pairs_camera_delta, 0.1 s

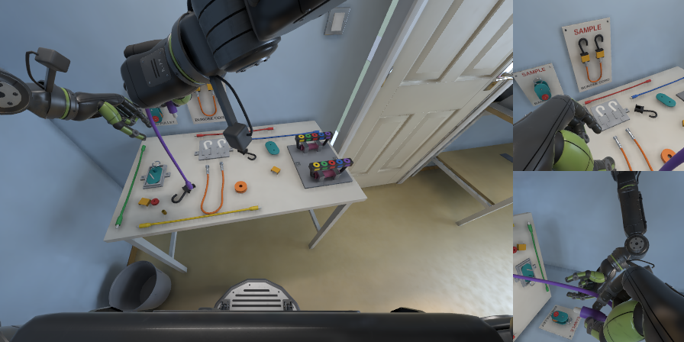R -165 -131 322, -27 -18 94, -94 25 -22, 3, tips 18 35 124, 15 60 126, 6 45 62, -10 43 56, -22 42 51. L -298 -110 453, 50 52 70, 9 77 -63, 22, tips 15 -21 125, 15 -72 125, 6 -44 74, -10 -40 66, -21 -39 60. Base. Head 0 50. Camera 1387, 0 -64 -77

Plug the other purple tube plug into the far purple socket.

R: position x=+0 y=+0 z=+0 grip=-2 thumb thumb_x=+0 thumb_y=+10 thumb_z=-3 index index_x=+1 index_y=-10 index_z=-3 middle middle_x=+0 middle_y=+0 middle_z=+0 ring ring_x=+0 ring_y=+0 ring_z=+0 little little_x=+1 little_y=-1 little_z=+1 | L: position x=+0 y=+0 z=+0 thumb thumb_x=+1 thumb_y=+0 thumb_z=+0 index index_x=+0 index_y=+0 index_z=+0 middle middle_x=+0 middle_y=+0 middle_z=+0 ring ring_x=+0 ring_y=+0 ring_z=+0 little little_x=+0 little_y=+0 little_z=-1 | base forward=+0 left=+0 turn_left=+0.0
